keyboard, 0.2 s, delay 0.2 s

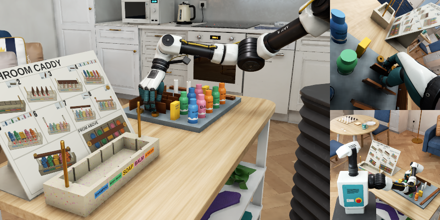R -41 394 1198, 0 100 0, -52 0 -85, 16, tips 15 32 124, 24 62 126, 7 62 125, -10 40 66, -21 39 60. Base. Camera 429, 0 32 95, 100 1 0

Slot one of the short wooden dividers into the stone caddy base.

> x11 thumb 0 3 0 index 0 -3 0 middle 0 -3 0
